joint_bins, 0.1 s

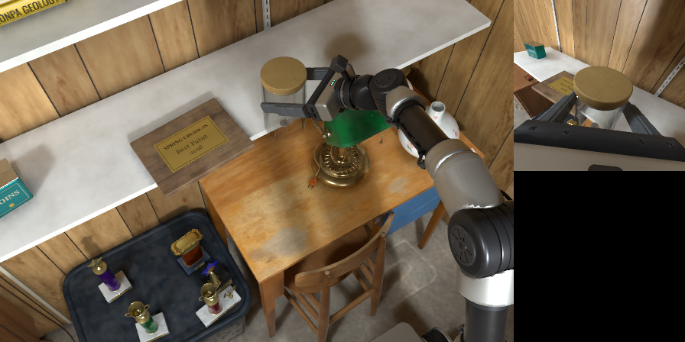R joints 24 25 9 82 66 43 -86, 734 -33 576, 77 46 -43, 51 -86 0, 99. Torso joints 252. Camera 64 342 1426, 50 -22 -84, -49 -87 -6

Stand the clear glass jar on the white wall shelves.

123 140 124 109 121 126 139 177 128
